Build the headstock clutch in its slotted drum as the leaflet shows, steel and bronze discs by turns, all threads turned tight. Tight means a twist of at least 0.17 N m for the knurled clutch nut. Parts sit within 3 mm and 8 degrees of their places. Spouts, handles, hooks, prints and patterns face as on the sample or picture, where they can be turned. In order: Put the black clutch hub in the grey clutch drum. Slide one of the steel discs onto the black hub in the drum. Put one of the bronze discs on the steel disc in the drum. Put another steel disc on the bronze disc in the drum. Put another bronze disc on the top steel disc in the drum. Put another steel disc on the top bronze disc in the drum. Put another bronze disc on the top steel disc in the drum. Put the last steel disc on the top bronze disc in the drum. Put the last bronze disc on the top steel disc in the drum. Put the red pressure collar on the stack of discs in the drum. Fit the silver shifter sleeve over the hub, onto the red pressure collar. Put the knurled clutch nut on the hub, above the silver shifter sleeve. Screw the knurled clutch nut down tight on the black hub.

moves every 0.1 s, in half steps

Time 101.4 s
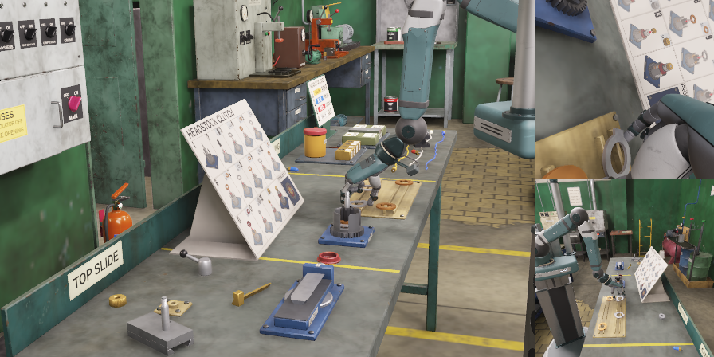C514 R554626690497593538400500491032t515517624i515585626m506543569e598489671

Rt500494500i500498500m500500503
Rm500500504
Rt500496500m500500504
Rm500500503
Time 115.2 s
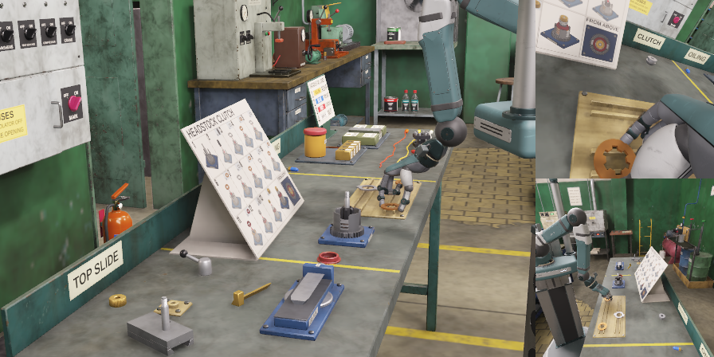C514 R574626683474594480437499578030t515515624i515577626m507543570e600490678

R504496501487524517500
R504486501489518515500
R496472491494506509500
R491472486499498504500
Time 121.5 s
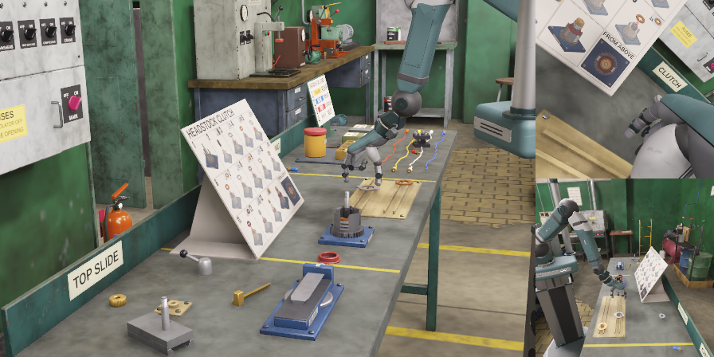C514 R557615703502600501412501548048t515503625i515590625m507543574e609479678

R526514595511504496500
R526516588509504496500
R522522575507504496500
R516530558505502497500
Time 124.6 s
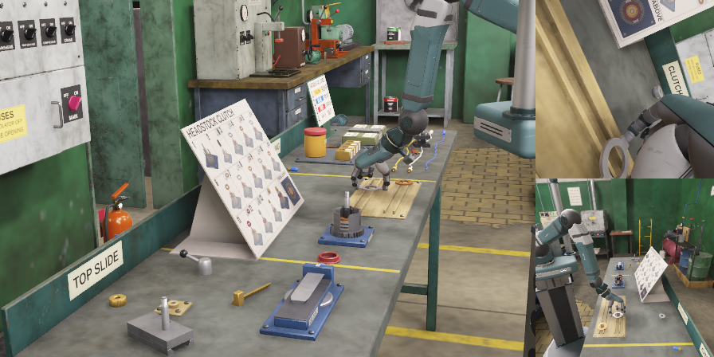C514 R566626727508592538402500520041t515507624i515584625m507544568e608491691

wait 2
Rt500503500
Rt500501500i500499500
Rt500499500i500501500
Rt500497500i500504500
Rt500495500i500505500
Rt500496500
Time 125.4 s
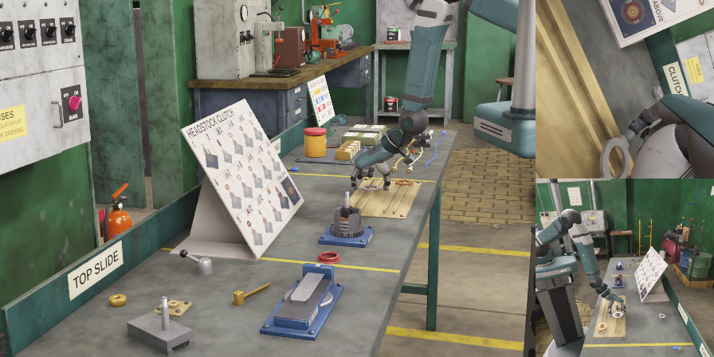C514 R566626727508592539402500519046t515505624i515587625m507544568e608491691

Rt500499500i500503500m500500503
R500500500m500499504
Rm500499505
hold
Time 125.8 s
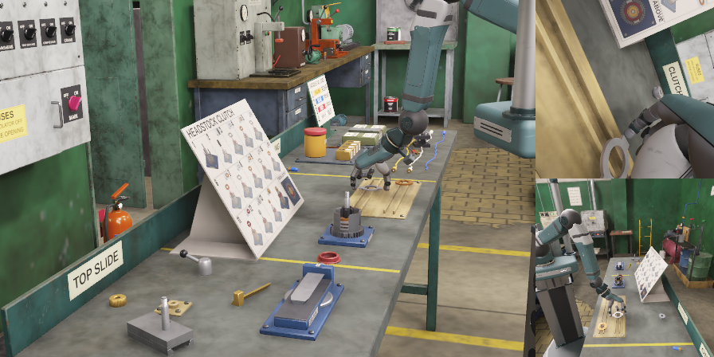C514 R566626727508592539402500519048t515503624i515590625m507543572e608491691

hold
R500500500494506501500m500501501
R500498502488512502500
R499498504485518505500
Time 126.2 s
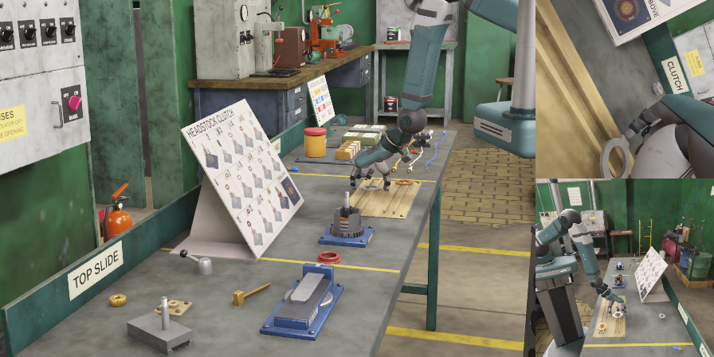C514 R566626727509594533403500526049t515503624i515590625m507544574e608491691

R499498504481524506500
R501498504479526506500
R503498505479528508500
R503498505482528510500
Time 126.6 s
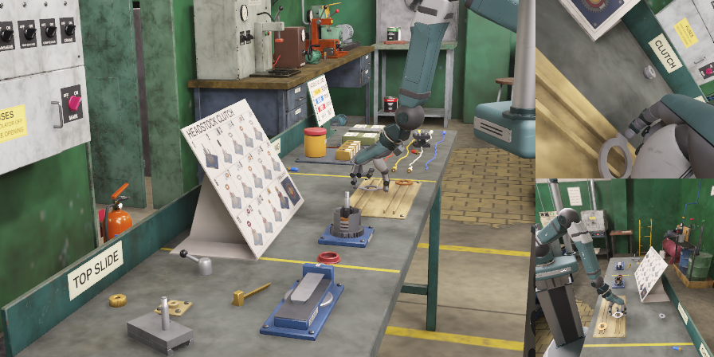C514 R566626728509598516411500545049t515503624i515590625m507544574e610490692

R501500504482528510500
R501500504482530512500
R503500504484530511500
R505500503484528511500
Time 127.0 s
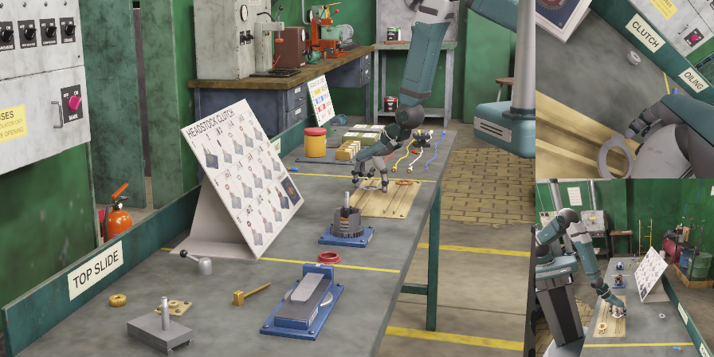C514 R566626728502600502423500563049t515503624i515590625m507544574e611490693

R505500503486528513500
R505500503487530515500
R503500504487530515500
R503500504489526515500
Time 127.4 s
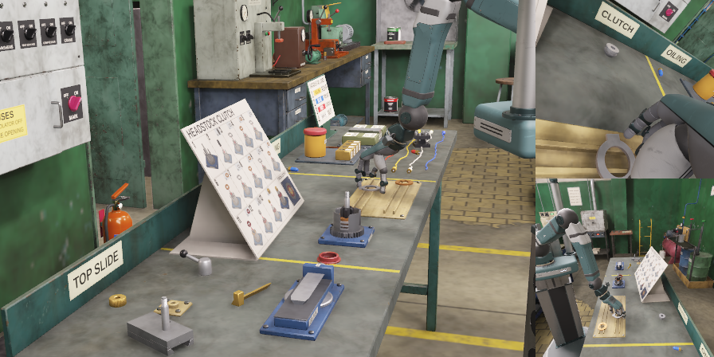C514 R566626728490599492439500579049t515503624i515590625m507544574e611490694

R504500501491524514500
R504500501492518512500
R502500502495512507500
hold
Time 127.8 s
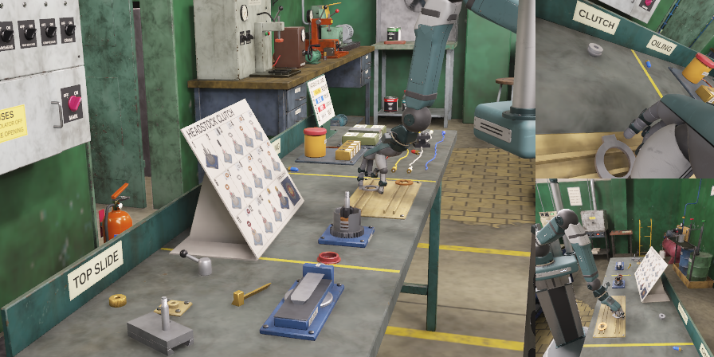C514 R566626728482598489448500585049t515503624i515590625m507544574e612491695

hold
R502500500500500500500t500505500i500495500
hold
Ri500495500
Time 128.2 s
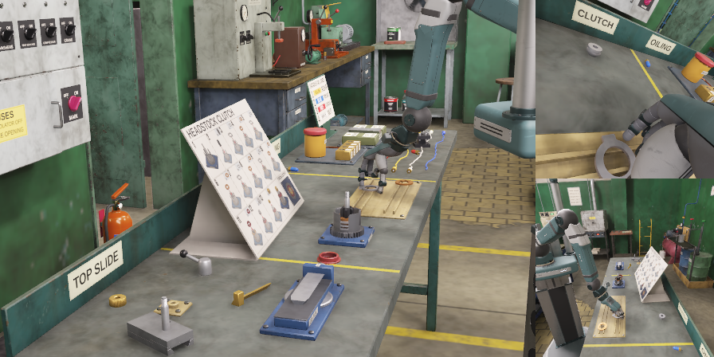C514 R567626728482598489449500586042t515508624i515585625m507544574e612491695

Rt500504500i500495500
Rt500504500i500495500
Ri500495500
Rt500504500i500495500
Rt500504500i500495500
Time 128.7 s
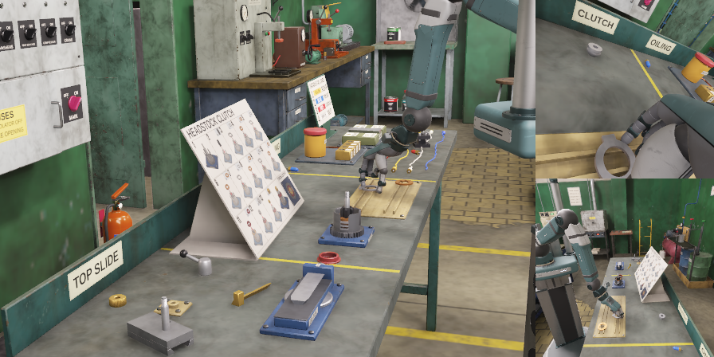C514 R567626728482598489449500586035t515511624i515579625m507544574e612491695

Ri500495500
Rt500504500i500499500
Rt500502500i500497500
Rt501503500i501496500m500500498
Rt501503500i501494500m500500497
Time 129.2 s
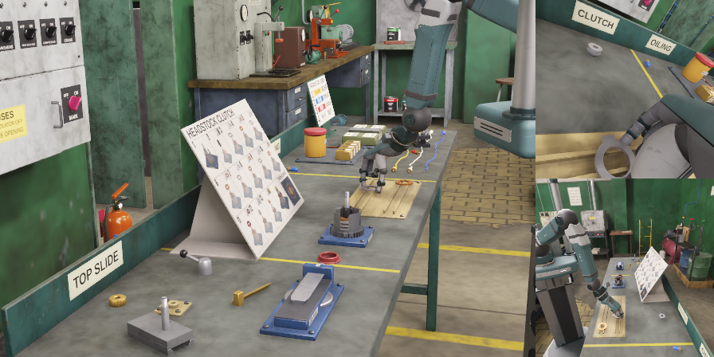C514 R567626728482598489448500586032t515514625i515577626m507544574e612491695

Rt501504499i501494499m500500497
Rm500500497
Rm500500497
Rt500505500
hold
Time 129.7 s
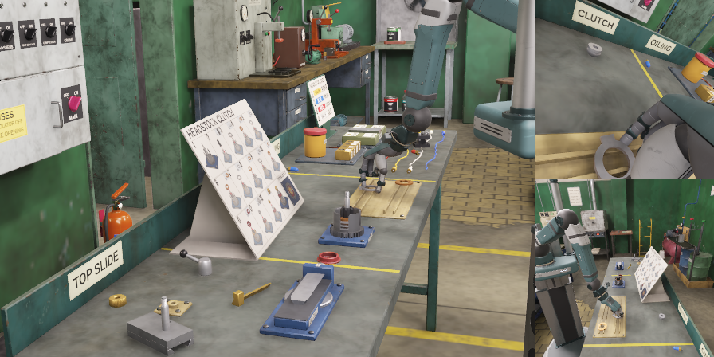C514 R566626728482598489448500586031t515514624i515576625m507544569e612491695

R500500500501494496500
R498500498504486491500
R498498498508480488500
R498498498511474485500
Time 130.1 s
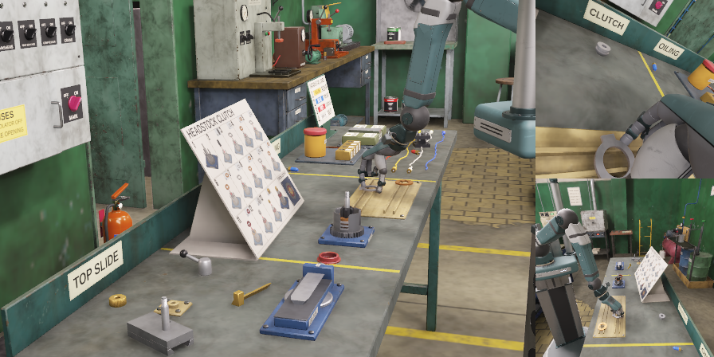C514 R566626728487599490443500582031t515514624i515576625m507544568e612490694

R496500499513470485500
R495500497515470485500
R497500496516470487500
R497500496516470487500
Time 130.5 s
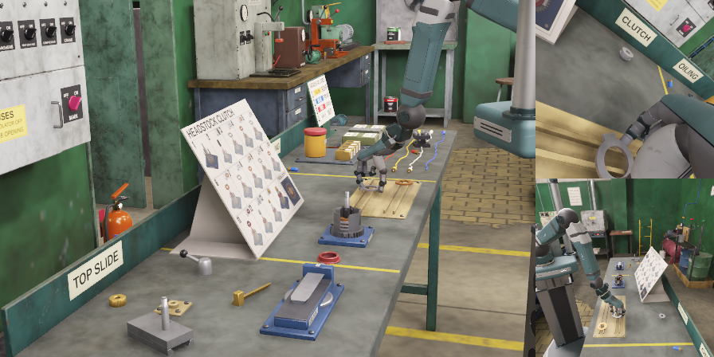C514 R566626728501600501424500565031t515514624i515576625m507544568e611490693

R497500496516470487500
R497500495518470488500
R499500494518470490500
R499500494518470490500
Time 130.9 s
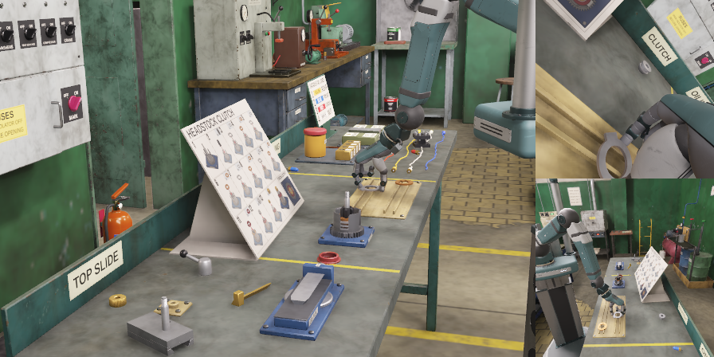C514 R566626728508599514413500549031t515514624i515576625m507544568e610490692

R499502496520470490500
R499502496521472492500
R501500496521474494500
R501502496522476496500
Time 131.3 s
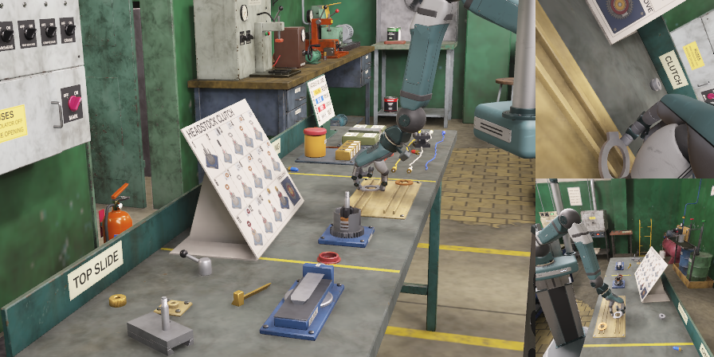C514 R566626727509594533403500526031t515514624i515576625m507544568e609491691

R501502496518480496500
R501502496512488498500
R502500498506494499500
hold
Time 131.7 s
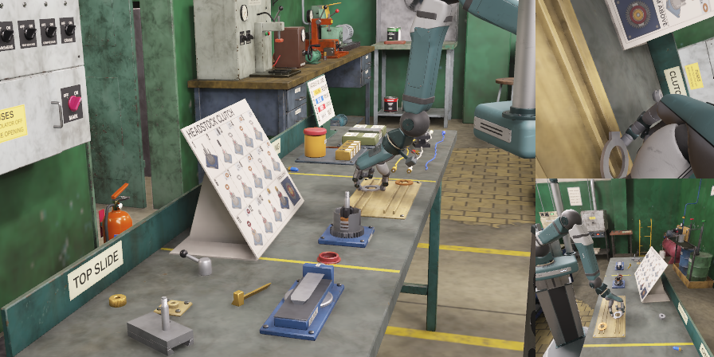C514 R566626727507590542401500516031t515514624i515576625m507544568e608492691

R500500500
hold
Rt500503500i500497500
Rt500501500i500499500
Rt500499500i500501500
Rt500497500i500503500
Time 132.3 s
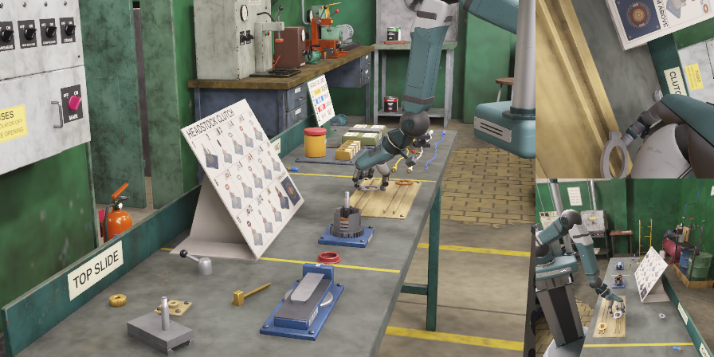C514 R566626727507590543401500515033t515513624i515577625m507544568e608492691

Rt500495500i500505500
hold
Rt500499500i500504500m500500502
Rm500500504
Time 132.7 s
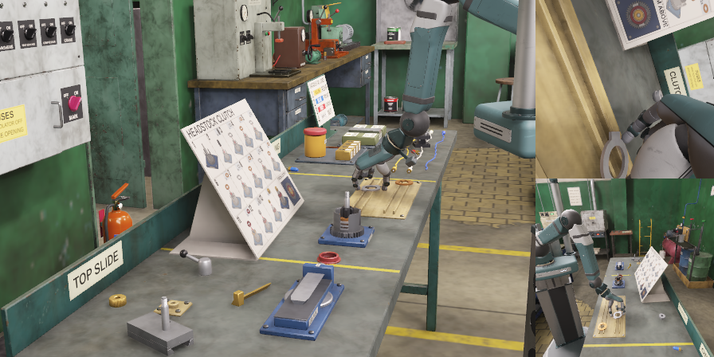C514 R566626727507590543401500515039t515509624i515582625m507544569e608492691

Ri500502500m500500505
hold
hold
hold
R500500500494506501500
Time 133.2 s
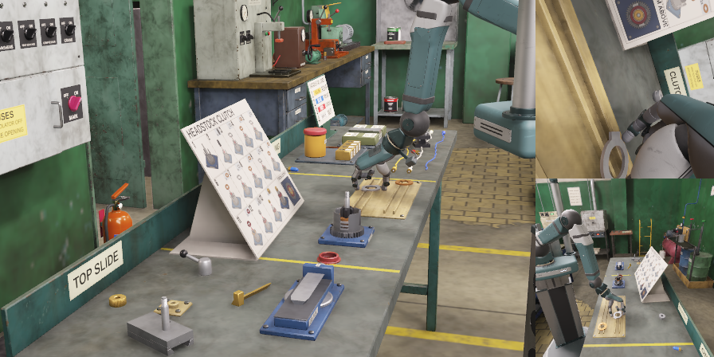C514 R566626727507590543401500515039t515510624i515583625m507544574e608492691

R500498502488512502500
R499498504484518503500m500500501
R499498504480522504500
R501498504479526506500
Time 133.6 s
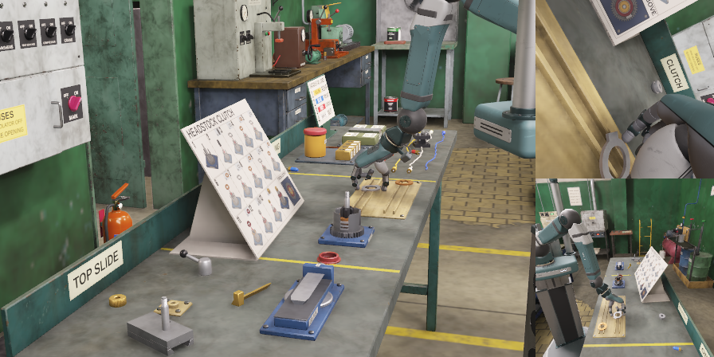C514 R566626727509594533403500526039t515510624i515583625m507544574e609491691

R501498504479528508500
R501498506479528508500
R501498506481528508500
R503498504482528510500
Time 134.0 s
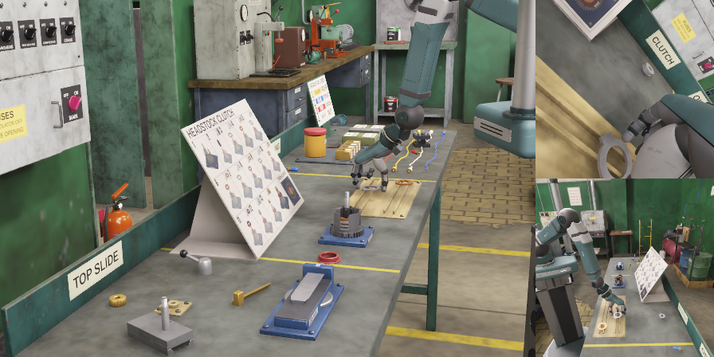C514 R566626728508599514412501548039t515510624i515583625m507544574e610490692

R503500504484528511500
R503500504484528511500
R503500504484530513500
R505500503486528513500
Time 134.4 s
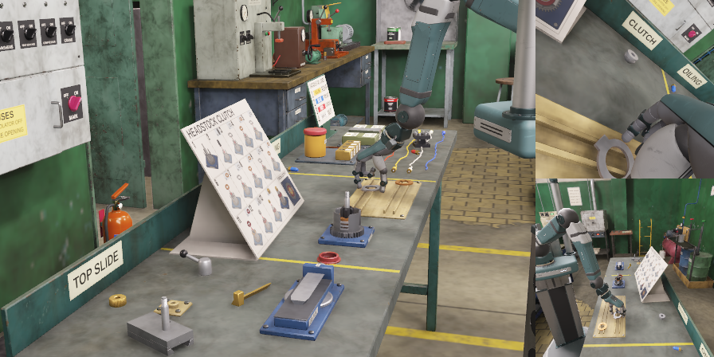C514 R566626728501600500425500566039t515510624i515583625m507544574e611490693

R505500503488524511500
R502500502491518508500
R502500502495512507500
hold
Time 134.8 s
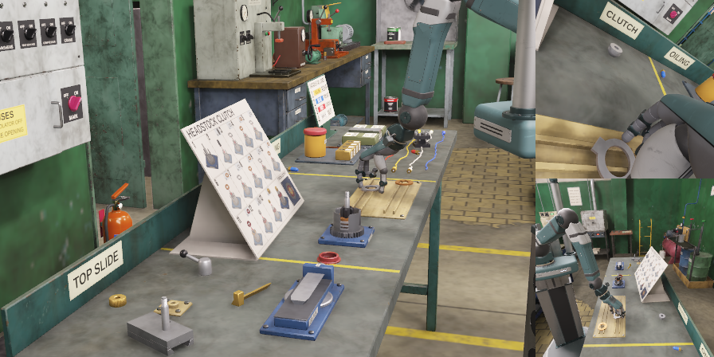C514 R566626728494600494434501575039t515510624i515583625m507544574e611490694

hold
R500500500500500500500
hold
Rt500505500i500495500
hold
Ri500495500
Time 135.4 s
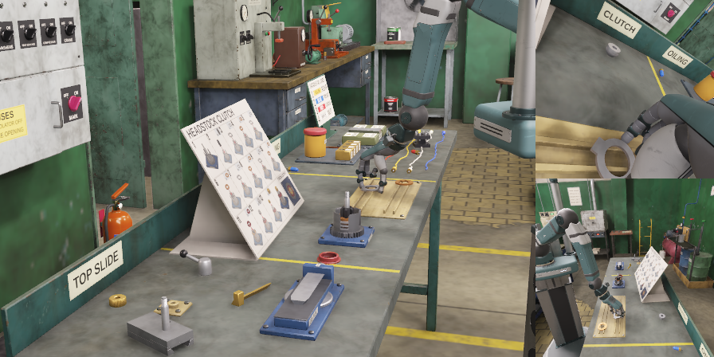C514 R567626728493600494436500576034t515513624i515580625m507544574e611490694

Rt500504500i500495500
Ri500495500
Rt500502500i500497500m500500499
Rt500503500m500500497
Rt500505499i500496499
Rm500500497
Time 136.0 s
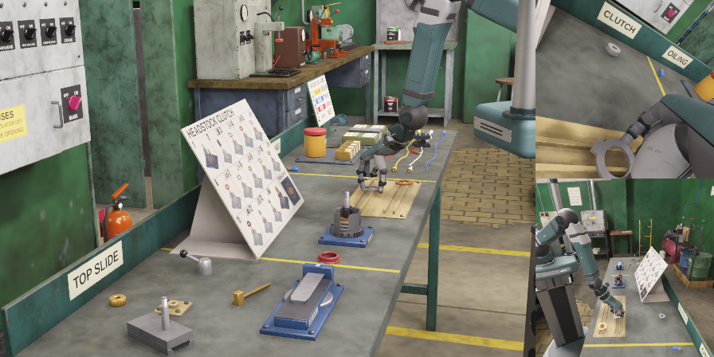C514 R567626728493600494436500576031t515514625i515577625m507544572e611490694

Rm500500497
hold
R500494498
R498474488500498500500
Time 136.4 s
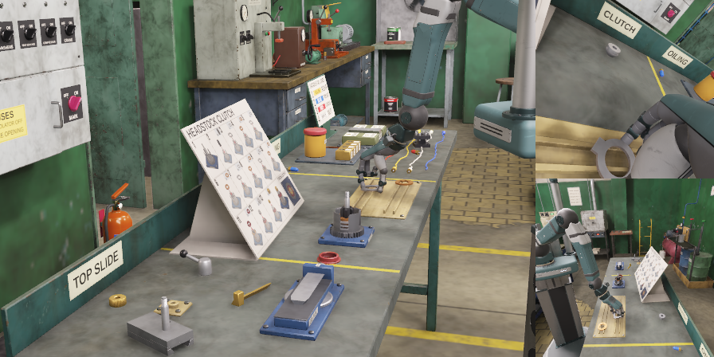C514 R567626728493600494436500576031t515515624i515577625m507544569e611490694

R492456473498496500500
R484456442498492500500
R476464413496486503500t500503500i501496500m500500499
R471468400496484503500
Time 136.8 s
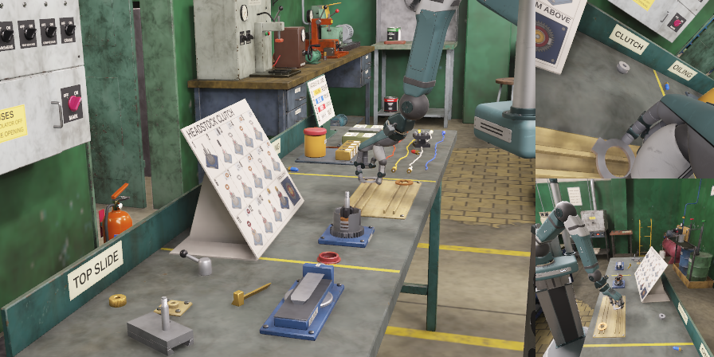C514 R563617716492599492431500572031t515515624i515577625m507544569e612482685

R468470396496484503500
R468470394495482503500t500504500
R468470394495482503500
R468470394496482503500
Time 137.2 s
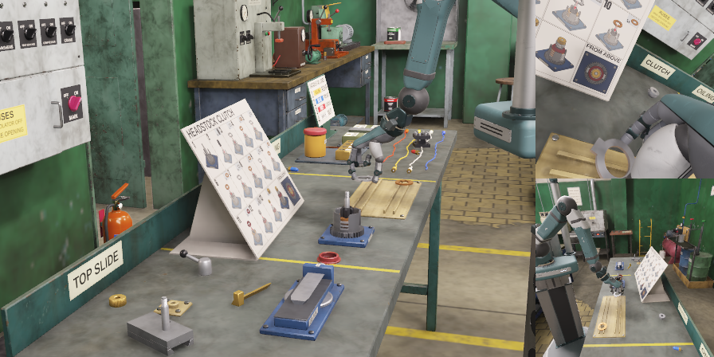C514 R557610694491599488422501562031t515514624i515577625m507544568e610475673

R468470394495480503500
R470470394495480503500
R470470392495480503500
R468472392495480503500
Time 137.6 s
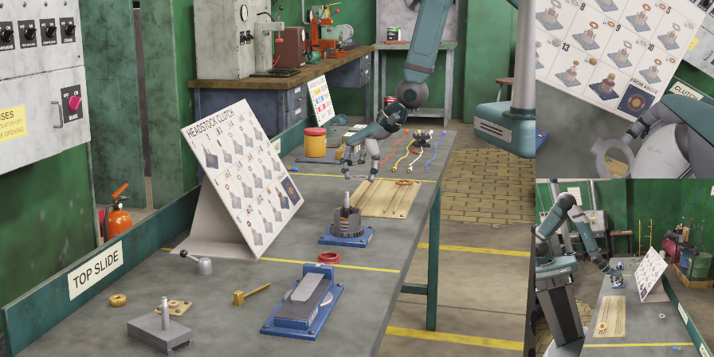C514 R551605674491598485414500552031t515514624i515577625m507544568e610470660

R467476390495480503500
R467482390495480503500
R470492392494482501500
R472508404494484501500
